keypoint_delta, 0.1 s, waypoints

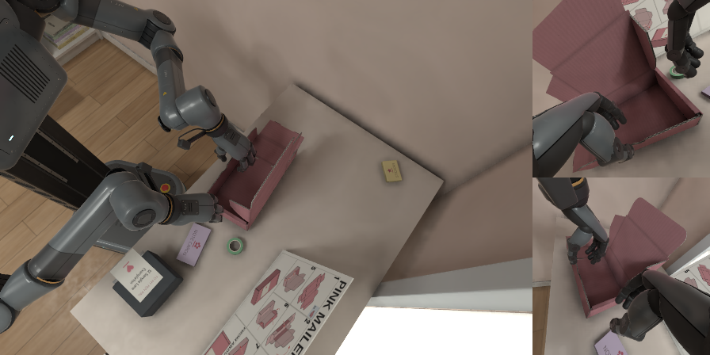R -157 750 222, -10 99 13, 99 9 12, 26, tips 16 26 124, 25 68 125, 6 68 125, -15 69 121. L -87 784 370, -15 99 4, -92 -15 36, 37, tips 17 -20 124, 26 -73 125, 6 -73 125, -15 -73 121. Base. Camera 878, 1 92 38, 100 -1 0

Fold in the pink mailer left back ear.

R504503533492498504501502489t500499500i500500500m500499500r500500500 L542478539505502516504501493t500500500i500500500m500500500r500500500 B500500500
